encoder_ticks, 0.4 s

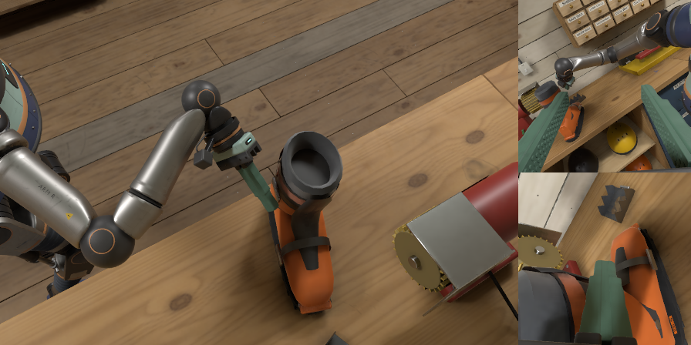R joints 55 67 -40 104 -157 115 152, 449 -559 230, 19 -78 -59, -47 46 -76, 0. L joints 57 28 -17 92 -48 90 -62, 389 81 391, -35 -93 -7, -87 35 -35, 80. Torso joints 383. Camera 140 -890 1130, 31 38 -87, 85 -53 7
2678,2811,1595,3236,262,3353,3779,0,2699,2367,1851,3100,1499,3071,1340,80,383

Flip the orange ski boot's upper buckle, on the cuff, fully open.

2803,2811,1471,3197,283,3356,3833,0,2699,2367,1851,3100,1499,3071,1340,80,382
